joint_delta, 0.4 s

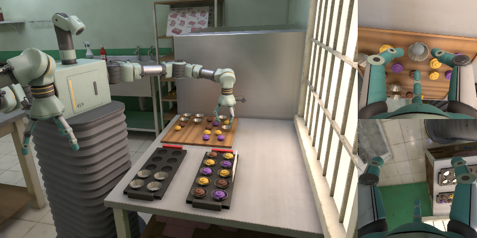R joints 114 69 -87 130 -114 131 127, 331 -320 279, 0 0 -100, 37 93 0, 142, tips 0 -82 147, 71 41 147, -71 41 147. L joints 82 61 -89 59 -121 100 -71, 518 563 73, 0 0 -100, 78 -62 0, 65, tips 0 41 147, 35 -20 147, -35 -21 147. Torso joints 338. Base. Camera 1075 -744 623, -52 78 -35, 84 54 -5

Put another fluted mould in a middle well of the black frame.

L490497503497503490505501t500500500i499500500m500500500 B500500500
